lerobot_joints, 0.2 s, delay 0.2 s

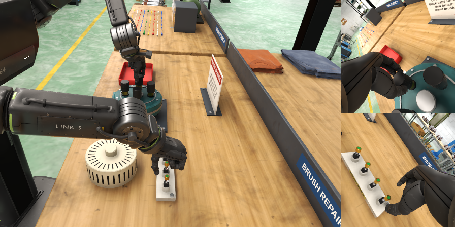R joints 96 38 -110 65 111 -42 -16, 675 -218 973, 0 0 -100, 81 58 0, 30, tips 13 10 105, 12 69 105, 5 37 62, -9 33 56, -18 33 50. L joints 131 9 -143 101 113 -80 152, 486 156 1016, 0 0 -100, -4 -100 0, 24, tips 11 -22 104, 20 -58 105, 5 -57 105, -9 -36 47, -18 -35 43. Torso joints 728. Base. Camera 731 -655 1435, -12 82 -56, 98 19 7
{"right_j1.pos": 96.5, "right_j2.pos": 37.9, "right_j3.pos": -109.8, "right_j4.pos": 64.8, "right_j5.pos": 111.1, "right_j6.pos": -41.7, "right_j7.pos": -16.0, "right_grip.pos": 38, "right_thumb_x.pos": 12.7, "right_thumb_y.pos": 9.8, "right_thumb_z.pos": 104.7, "right_index_x.pos": 12.4, "right_index_y.pos": 69.0, "right_index_z.pos": 105.4, "right_middle_x.pos": 5.0, "right_middle_y.pos": 36.6, "right_middle_z.pos": 62.1, "right_ring_x.pos": -8.6, "right_ring_y.pos": 33.4, "right_ring_z.pos": 55.9, "right_little_x.pos": -17.6, "right_little_y.pos": 33.0, "right_little_z.pos": 49.6, "left_j1.pos": 131.0, "left_j2.pos": 8.7, "left_j3.pos": -143.0, "left_j4.pos": 101.4, "left_j5.pos": 113.0, "left_j6.pos": -80.0, "left_j7.pos": 152.4, "left_grip.pos": 29, "left_thumb_x.pos": 11.5, "left_thumb_y.pos": -21.6, "left_thumb_z.pos": 104.1, "left_index_x.pos": 19.8, "left_index_y.pos": -58.3, "left_index_z.pos": 105.5, "left_middle_x.pos": 4.6, "left_middle_y.pos": -57.5, "left_middle_z.pos": 104.6, "left_ring_x.pos": -8.8, "left_ring_y.pos": -35.6, "left_ring_z.pos": 47.2, "left_little_x.pos": -18.2, "left_little_y.pos": -35.1, "left_little_z.pos": 43.1, "t1.pos": 727.7, "forward.pos": 0.0, "left.pos": 0.0, "turn_left.pos": 0.0}

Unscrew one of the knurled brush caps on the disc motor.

{"right_j1.pos": 96.5, "right_j2.pos": 38.0, "right_j3.pos": -109.9, "right_j4.pos": 65.0, "right_j5.pos": 111.0, "right_j6.pos": -41.6, "right_j7.pos": -15.8, "right_grip.pos": 38, "right_thumb_x.pos": 12.4, "right_thumb_y.pos": 9.7, "right_thumb_z.pos": 104.7, "right_index_x.pos": 12.4, "right_index_y.pos": 69.9, "right_index_z.pos": 105.4, "right_middle_x.pos": 5.0, "right_middle_y.pos": 36.6, "right_middle_z.pos": 62.2, "right_ring_x.pos": -8.7, "right_ring_y.pos": 33.3, "right_ring_z.pos": 55.9, "right_little_x.pos": -17.7, "right_little_y.pos": 33.0, "right_little_z.pos": 49.3, "left_j1.pos": 135.7, "left_j2.pos": 14.9, "left_j3.pos": -143.2, "left_j4.pos": 115.8, "left_j5.pos": 91.5, "left_j6.pos": -68.0, "left_j7.pos": 137.0, "left_grip.pos": 38, "left_thumb_x.pos": 12.3, "left_thumb_y.pos": -16.9, "left_thumb_z.pos": 104.3, "left_index_x.pos": 20.2, "left_index_y.pos": -61.6, "left_index_z.pos": 105.5, "left_middle_x.pos": 4.5, "left_middle_y.pos": -61.3, "left_middle_z.pos": 104.5, "left_ring_x.pos": -8.9, "left_ring_y.pos": -35.7, "left_ring_z.pos": 46.9, "left_little_x.pos": -17.6, "left_little_y.pos": -34.3, "left_little_z.pos": 42.9, "t1.pos": 728.0, "forward.pos": 0.0, "left.pos": 0.1, "turn_left.pos": 0.0}
